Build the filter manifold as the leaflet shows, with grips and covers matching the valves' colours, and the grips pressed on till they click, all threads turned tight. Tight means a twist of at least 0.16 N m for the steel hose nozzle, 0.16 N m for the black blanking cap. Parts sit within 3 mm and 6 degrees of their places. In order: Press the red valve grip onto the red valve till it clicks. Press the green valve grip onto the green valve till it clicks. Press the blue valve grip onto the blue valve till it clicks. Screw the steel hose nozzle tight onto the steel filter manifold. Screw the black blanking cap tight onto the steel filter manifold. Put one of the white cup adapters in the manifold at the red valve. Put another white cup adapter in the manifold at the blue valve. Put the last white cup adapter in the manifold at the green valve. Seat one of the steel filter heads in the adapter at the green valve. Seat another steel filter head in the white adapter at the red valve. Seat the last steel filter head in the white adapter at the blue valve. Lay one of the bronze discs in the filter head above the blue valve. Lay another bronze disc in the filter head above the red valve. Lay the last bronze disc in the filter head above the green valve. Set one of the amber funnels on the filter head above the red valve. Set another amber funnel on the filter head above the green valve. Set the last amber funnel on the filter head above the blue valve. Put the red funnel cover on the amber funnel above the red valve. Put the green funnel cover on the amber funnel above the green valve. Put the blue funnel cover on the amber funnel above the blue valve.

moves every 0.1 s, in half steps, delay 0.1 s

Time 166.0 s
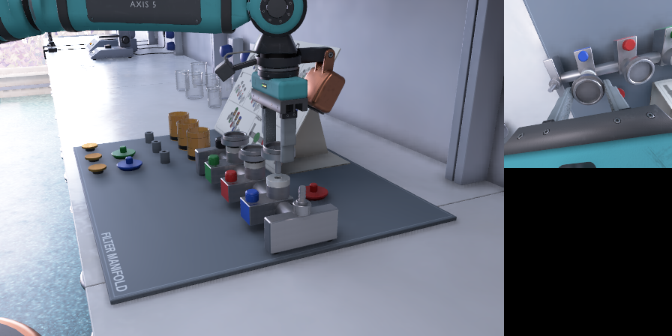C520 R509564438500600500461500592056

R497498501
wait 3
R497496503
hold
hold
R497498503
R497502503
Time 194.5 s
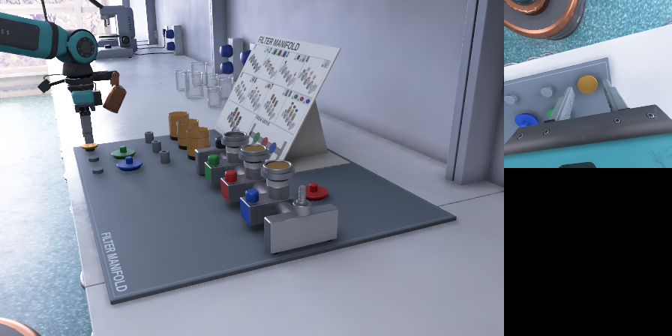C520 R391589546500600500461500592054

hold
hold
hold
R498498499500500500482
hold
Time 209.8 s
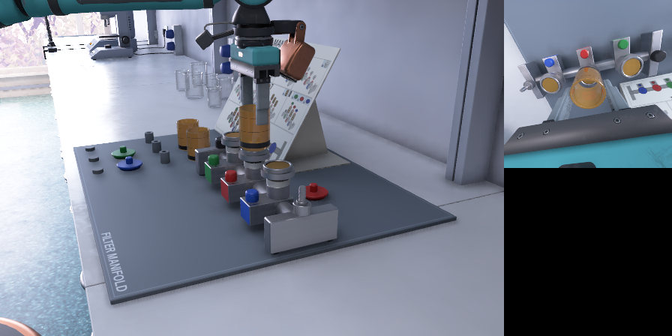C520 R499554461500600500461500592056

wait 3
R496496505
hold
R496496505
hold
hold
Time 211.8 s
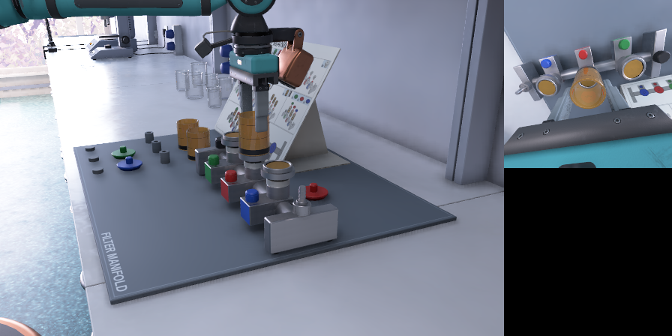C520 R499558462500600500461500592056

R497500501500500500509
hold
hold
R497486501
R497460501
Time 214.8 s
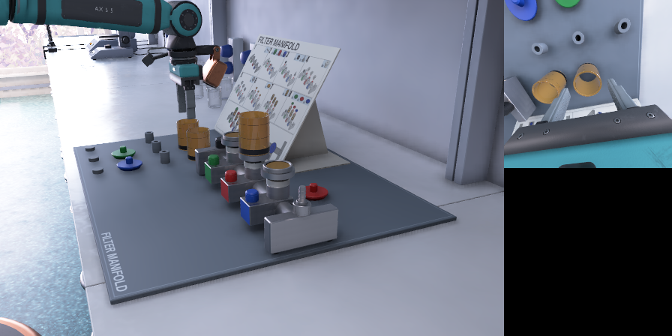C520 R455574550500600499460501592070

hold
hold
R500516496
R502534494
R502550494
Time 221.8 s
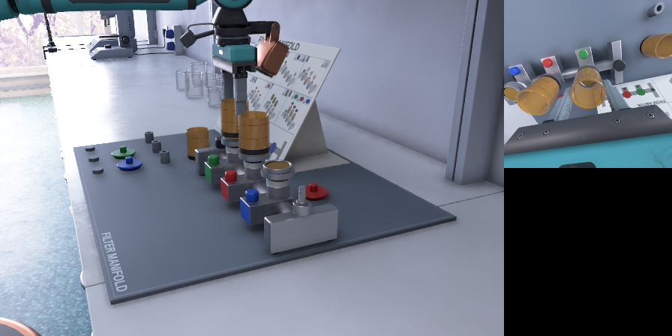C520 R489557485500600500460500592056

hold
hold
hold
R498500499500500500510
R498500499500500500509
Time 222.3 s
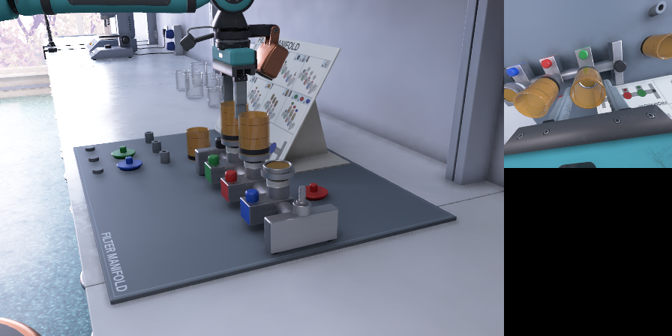C520 R489558485500600500460500592066

hold
hold
R497482501
R497458501
R494438508
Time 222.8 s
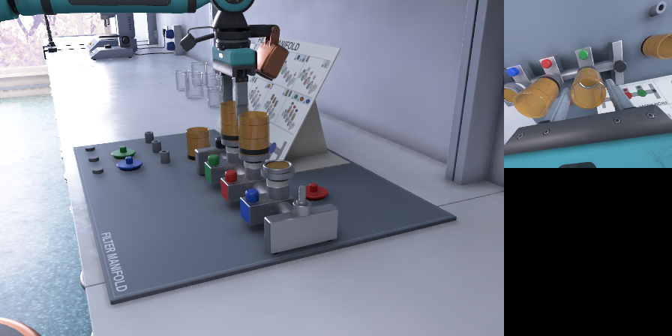C520 R489556485500600500460500592065

R486428518
R473436543
R456452572
R442476599500500500505
R434498613
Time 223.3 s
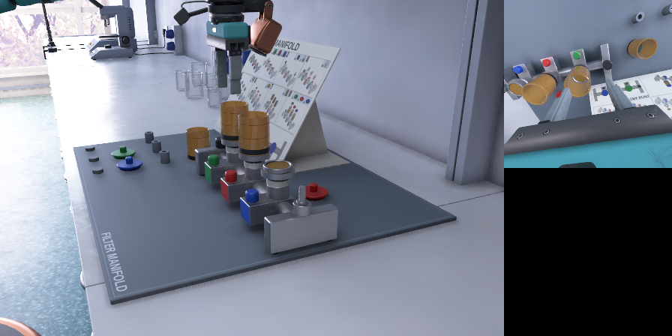C520 R482545496500600500460500592070

R432518617
R435534616
R437550612
R440564605
R445582594
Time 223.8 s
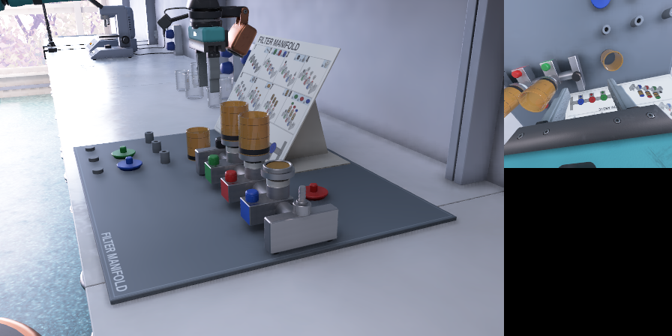C520 R471552516500600499461501592070

R453598580
R462602562
R475596539
R484574522
R492544508
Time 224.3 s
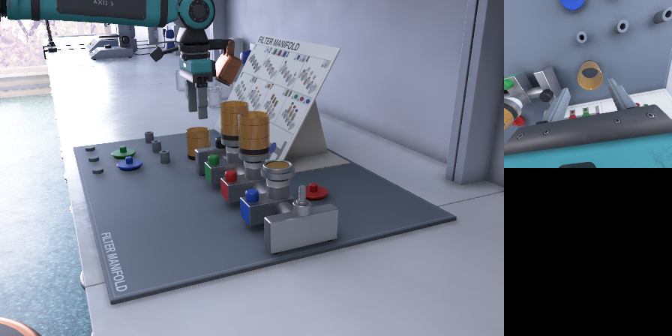C520 R465572528500600499461500592070

hold
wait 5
R499498497
hold
hold
R501516498
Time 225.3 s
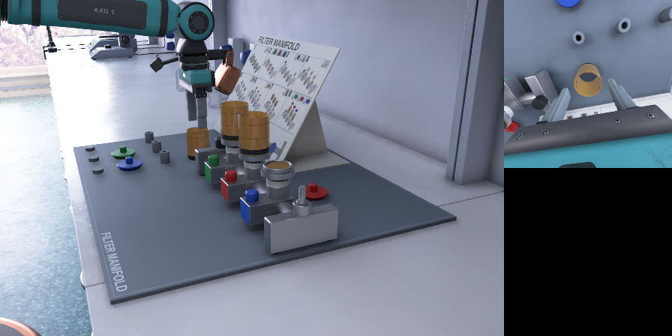C520 R464574528500600500461500592070

R501536498
R501552498
R498552499
R498536499
hold
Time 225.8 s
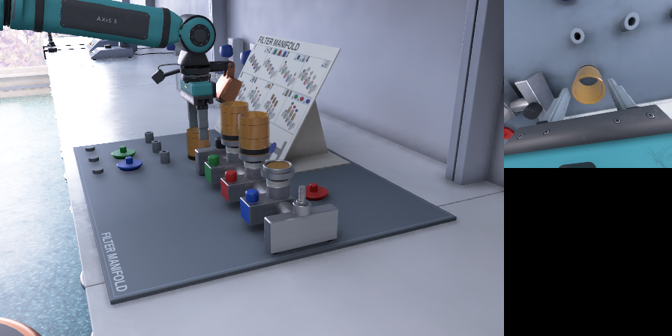C520 R465582528500600500461500592070

R498506499501500498500
hold
hold
R498498499500500500478
hold
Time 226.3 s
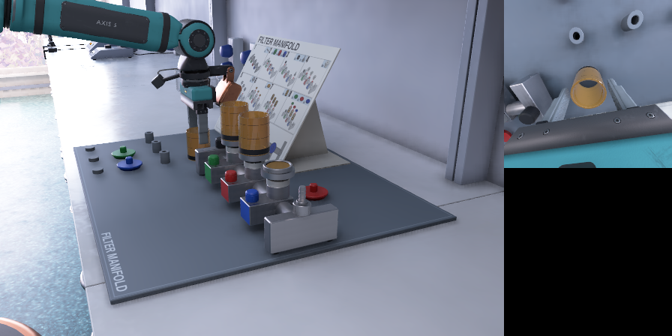C520 R465583528500600500461500592058

hold
hold
R498494499
R498482499
R498470499
R498470499
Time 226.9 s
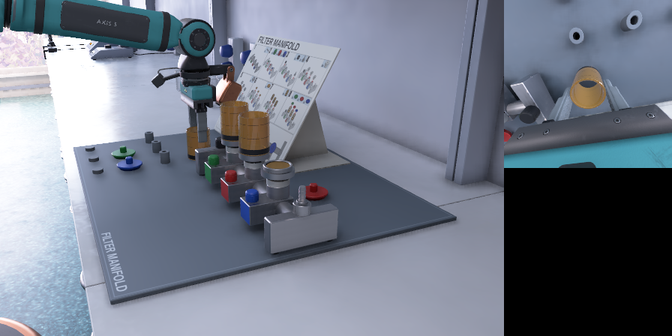C520 R465581528500600500461500592056

hold
R499490497
hold
hold
R498496499
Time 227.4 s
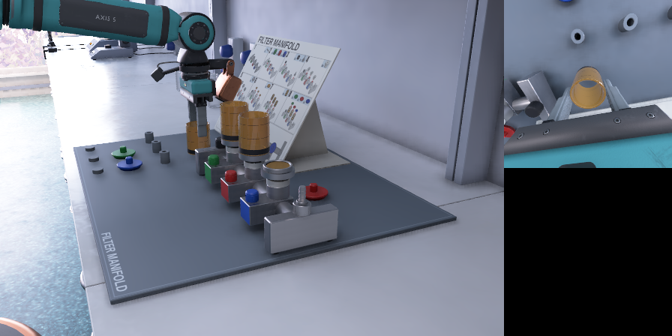C520 R465579528500600500461500592056

R499492497
R499472487500502500500
R498446469500504500500
R498426438500506500500
R499418410500508500500
R499422387
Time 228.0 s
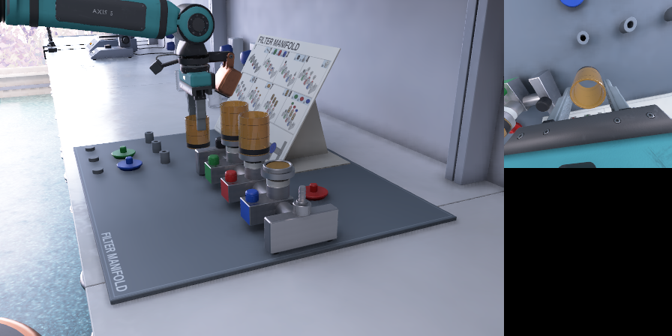C520 R465572523500600500462500593056

R503428374
R506436367
R507444364498498499500
R511450363
R517454361498496499500
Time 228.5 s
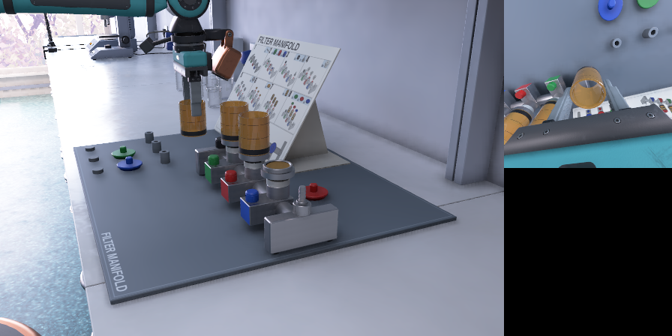C520 R466559498500600501464499593056

R524458361498494499500
R530462362
R538468362498494499500
R545470363498494499500
R555476367500494500500
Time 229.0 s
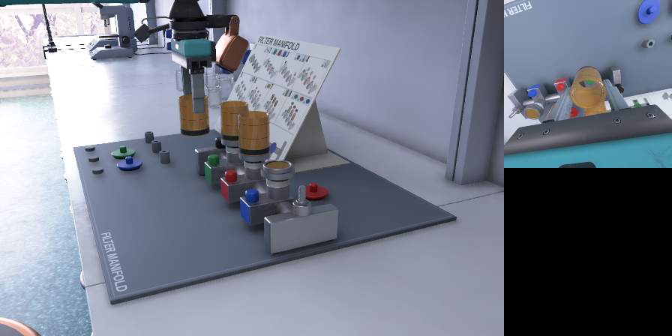C520 R472551472500600500461500592056

R566478372500494500500
R579486380
R591490389498496499500
R604498407
R615504423498500499500
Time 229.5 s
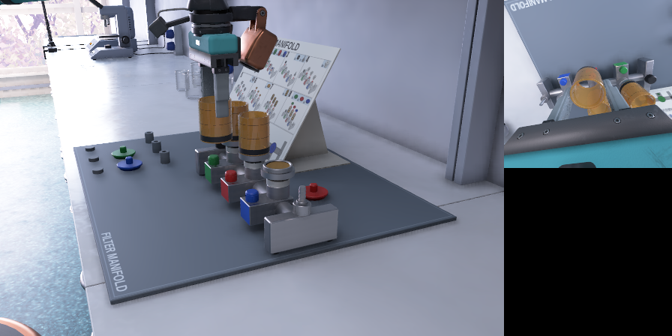C520 R488548446500600501458499591056

R617514446498504499500
R611522465
R582530485498504499500
R548530495
R519522502
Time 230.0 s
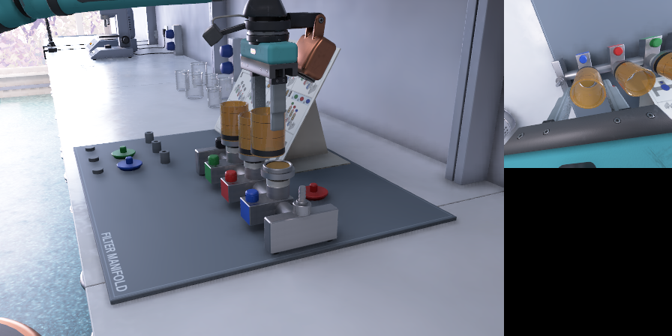C520 R507552438500600500460500592056

R504510502
hold
hold
hold
hold
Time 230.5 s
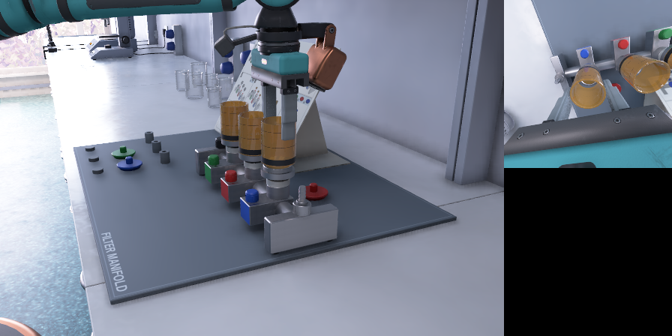C520 R509554438500600500460500592056

hold
hold
R496496505
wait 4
R497500501
R497504503
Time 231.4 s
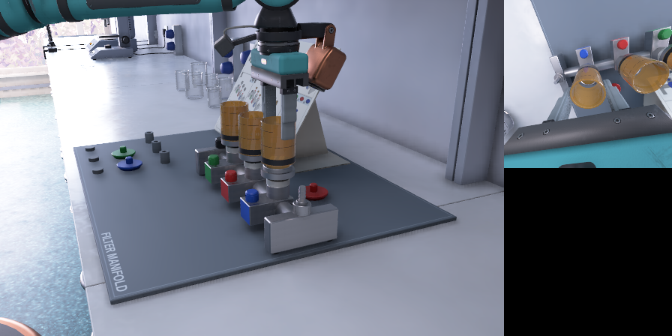C520 R509554439500600500460500592056

R497508503
R497510503
R497510501
R497512501
R497510501
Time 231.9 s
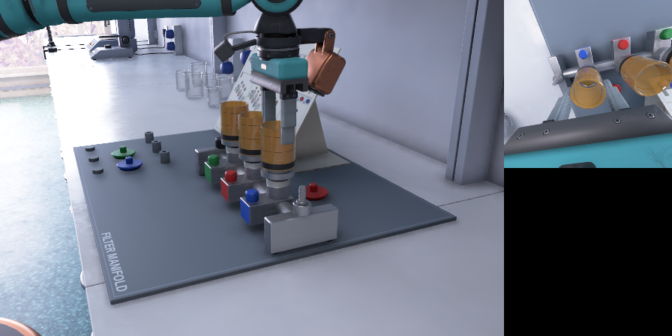C520 R509557439500600500460500592056

hold
hold
hold
R497500501500500500510
R497500501500500500509
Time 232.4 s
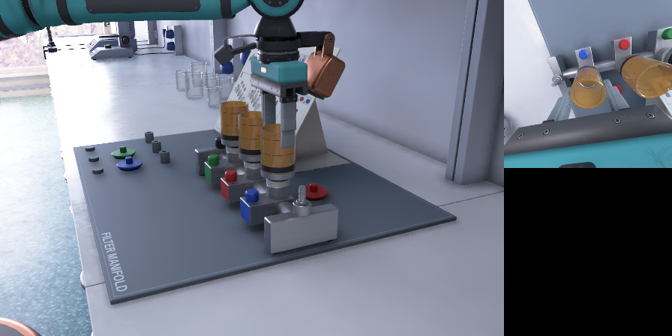C520 R509558439500600500460500592066

hold
hold
R497482501
R497460501
R504444506500504500500
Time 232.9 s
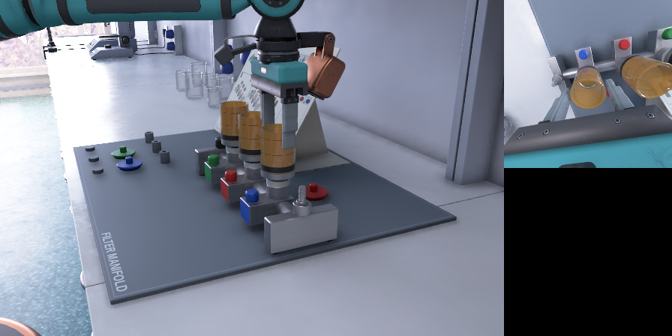C520 R509555439500600500460500592065

R517442512500508500500
R539458530500518500500
R565486553500530500500
R576518575500540500471
R573550589500546500500
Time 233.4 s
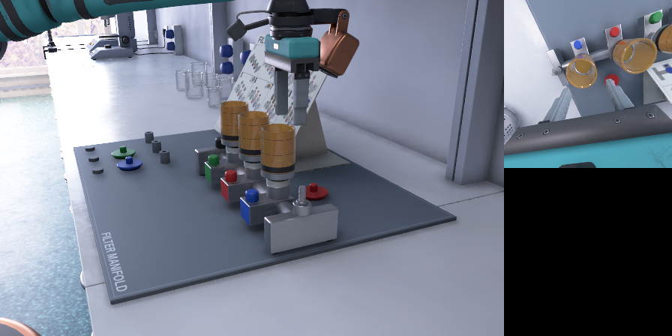C520 R517550445500600500473500596059

R559576593500548500500
R542596591500550500500
R528610583502550498500
R517620573502550498500
R508618558502546498500
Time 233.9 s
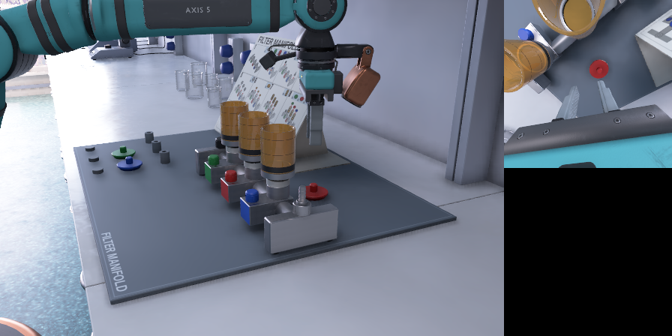C520 R527571463500600500510500600036

R505608542500538500500
R501582526500526500500
R500548512
hold
hold
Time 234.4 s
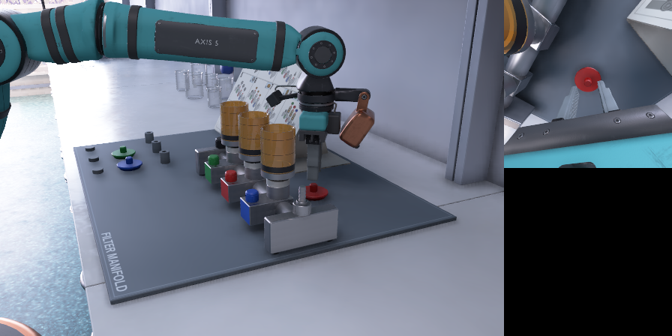C520 R527585468500600500524500597036

hold
hold
R498512500
R498526500
R498536500
R498534500
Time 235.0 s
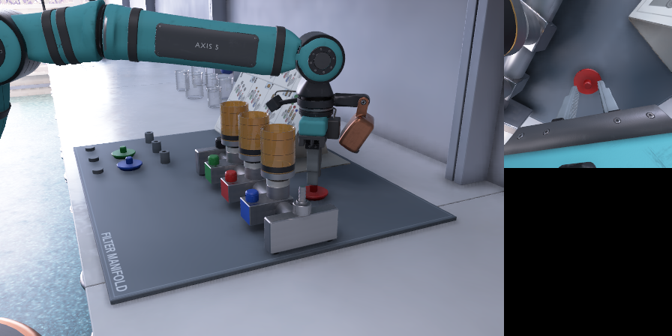C520 R527589468500600500524500597036

R496524501
hold
hold
R498498500
R498498500500502500472
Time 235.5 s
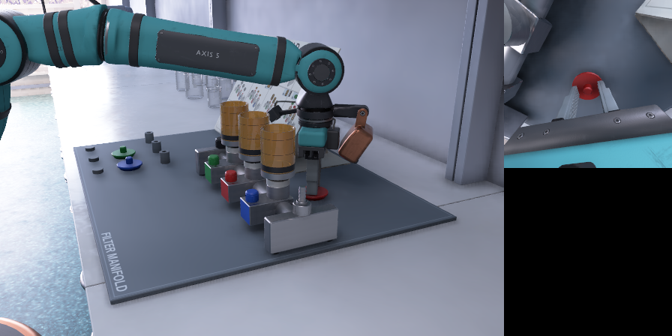C520 R527591468500600500524500597034

hold
hold
hold
R498494500
R498480500
R498468500
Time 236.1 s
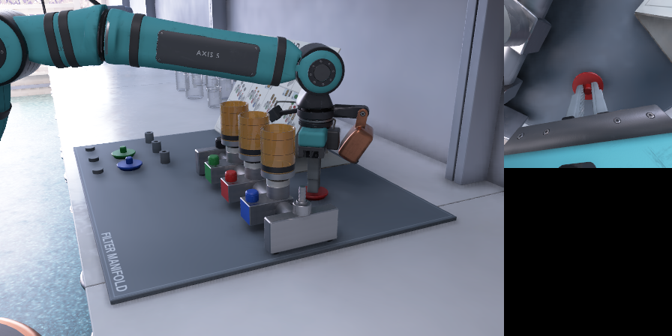C520 R527590468500600500525500597014

R496468501
hold
hold
hold
hold
R498468500
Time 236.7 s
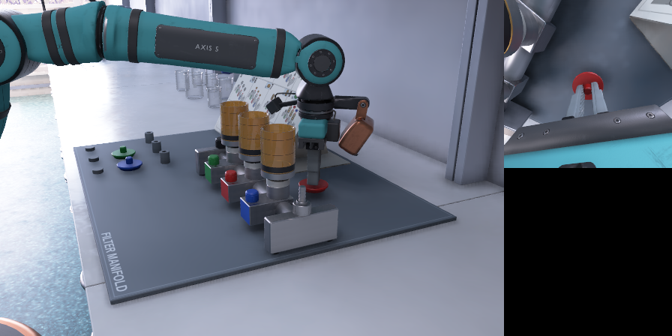C520 R527587468500600500525500597014

R496436501500498498500
R494398500
R489374499500494500500
R483362498500492500500
R474358496500488500500
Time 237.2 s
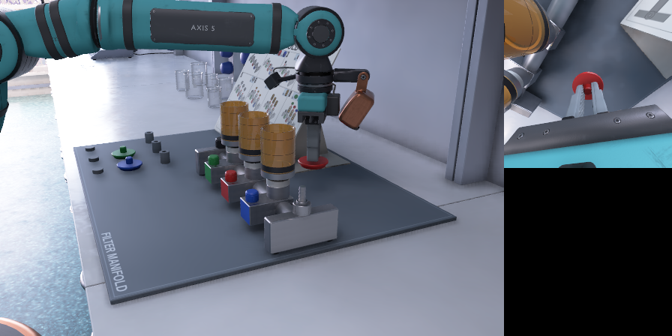C520 R526570467500600500522500597014

R464360494500484500500
R451364492500478500500
R437380488500468500500
R423398486500460500500
R412430484500456500500
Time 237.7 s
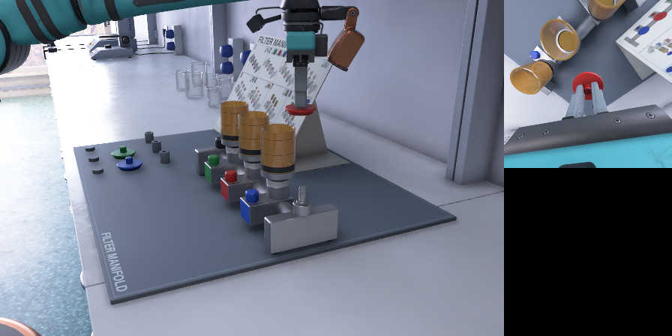C520 R515543465501600500503500600014

R407458483500454500500
R410494484498454500500
R419518485498458500500
R439534488500468502500
R461538492
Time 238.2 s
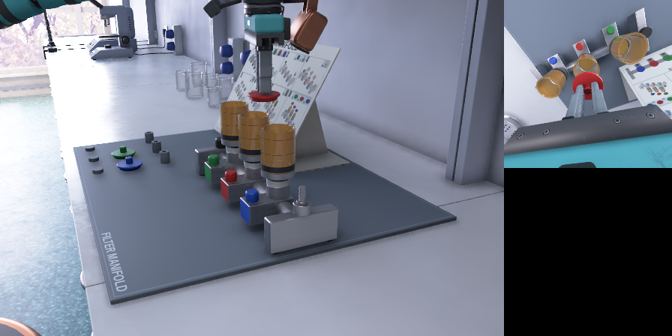C520 R501543462501600500477500597014

R480528497
R492516500500496500500
hold
hold
hold
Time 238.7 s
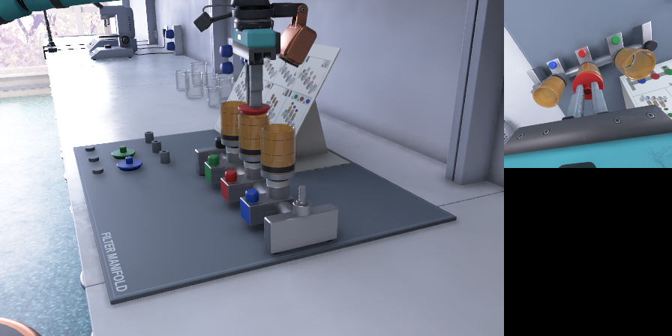C520 R499547462500600500472500596014

hold
R497500503
R497506503
R497510503
R497512503
R498512501
R498510501
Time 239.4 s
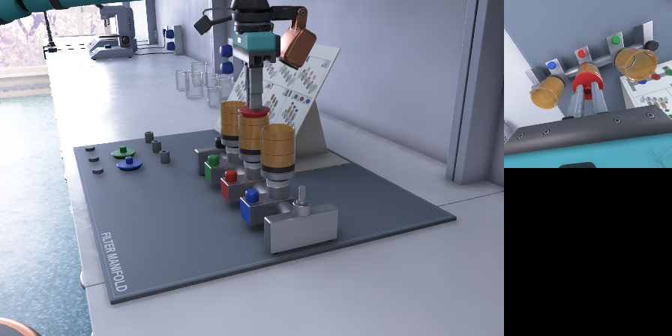C520 R499549462500600500472500596014

R498508501
hold
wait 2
R498498501
hold
hold
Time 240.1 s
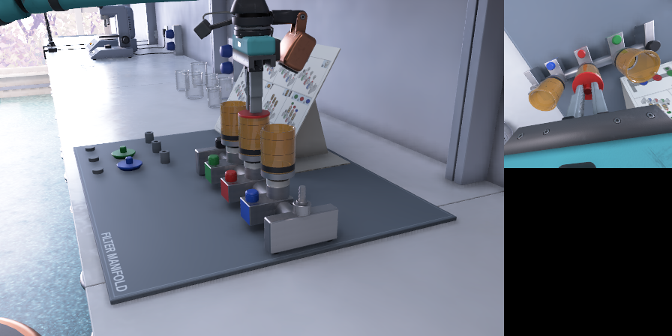C520 R499550462500600500472500596014

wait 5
R498496501500500500510
hold
hold
hold
R496492501
R496474501
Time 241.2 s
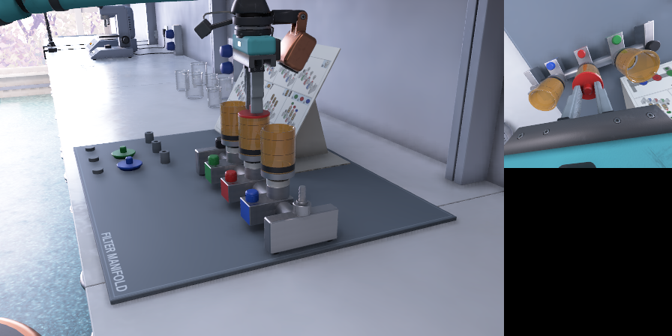C520 R499550462500600500472500596024

R490454505
R473446521
R451452542500498500511
R425474566
R406496581500496500500
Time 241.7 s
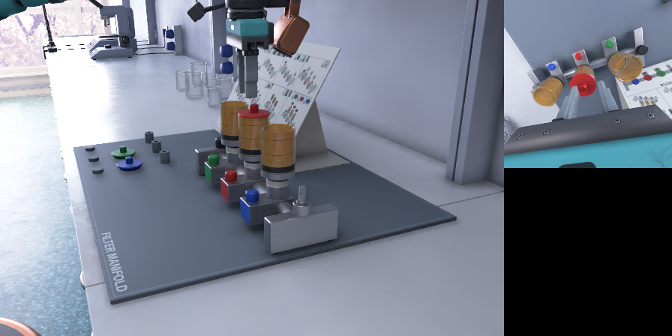C520 R493542467500600500472500596035

R394516590500496500500
R391528593500494500500
R390536592
R392542592500496500500
R393546592500496500500
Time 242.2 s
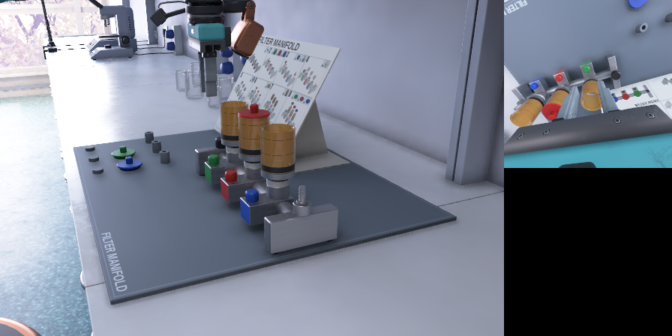C520 R473548485500600500469500595035

R392548591500494500500
R394552589
R394554588502496501500
R395556588502496501500
R396558588502496501500
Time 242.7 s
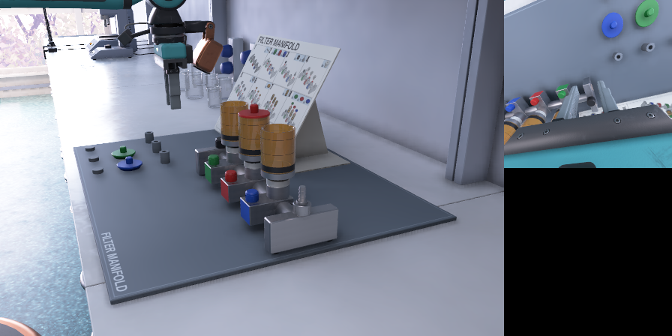C520 R452558502500600499466501594035

R397558586502494501500
R398560586
R399562586502496501500
R400566586502496501500
R401570584502496501500
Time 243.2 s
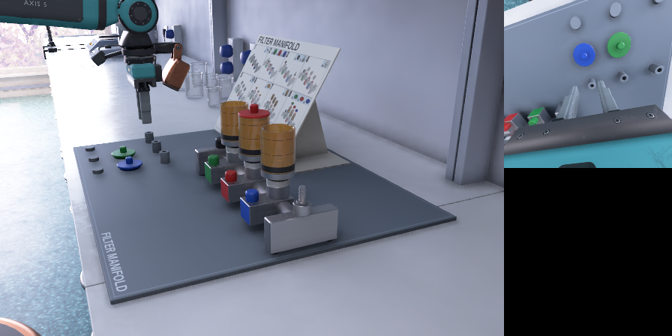C520 R433571520500600499463501593035

R406572579502496501500
R418568568502496501500
R437560552
R460540533
hold
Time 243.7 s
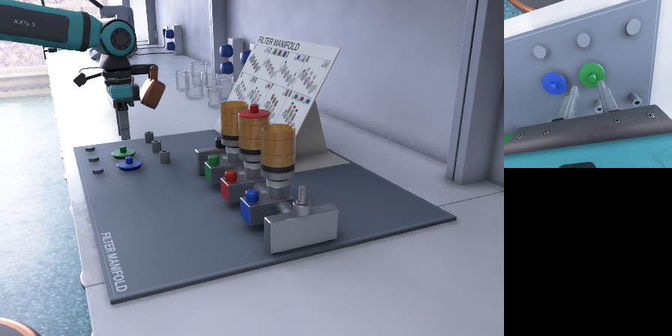C520 R418584532500600499461501592035

hold
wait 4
R499498497
R500498496
hold
hold
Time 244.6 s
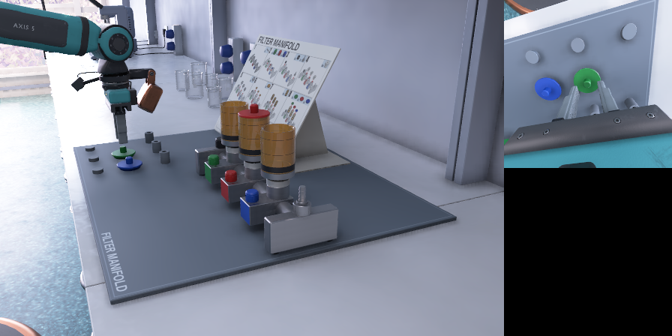C520 R417585533500600500461500592035

hold
R498502499
R499514497
R501526498
R501534498
